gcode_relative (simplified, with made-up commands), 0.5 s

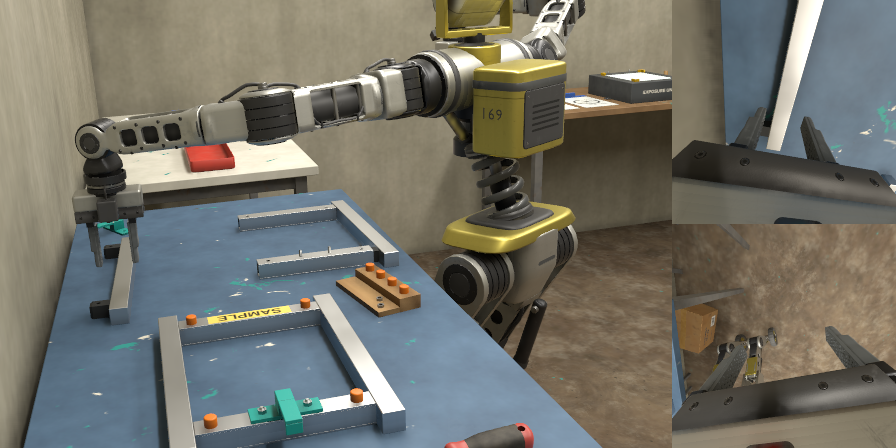R 404 -404 228, 0 0 -100, 0 -100 0, 110. L 281 694 84, 0 -1 -100, -53 -85 1, 50. Base. Camera -911 1279 533, 70 -65 -31, -69 -72 -5

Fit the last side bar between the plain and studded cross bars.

T2 G91 G1 X65.1 Y-41.9 Z-47.6 A0.3 B0.0 C0.0 S49.8
